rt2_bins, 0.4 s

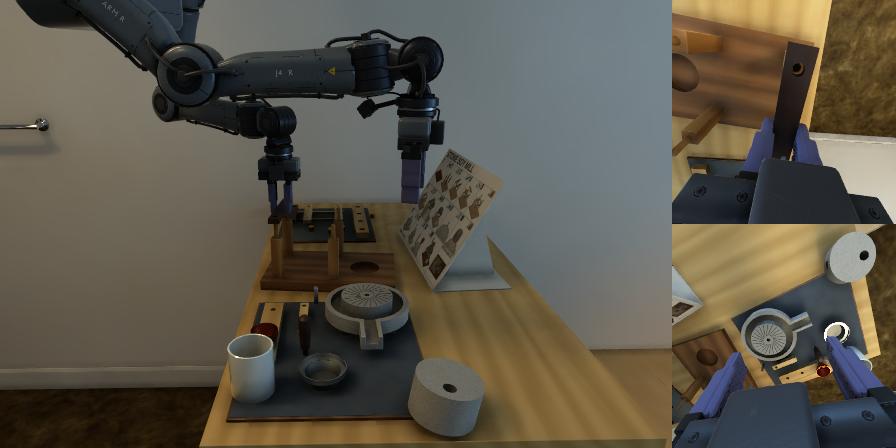R 631 -119 314, 0 0 -100, 0 -100 0, 94. L 287 152 178, 0 0 -100, -99 -14 0, 25. Base. Camera 700 -951 528, -23 92 -32, 97 24 -1

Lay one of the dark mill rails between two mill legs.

0 128 128 128 128 128 128 0 128 128 121 128 128 128 253 128 128 128
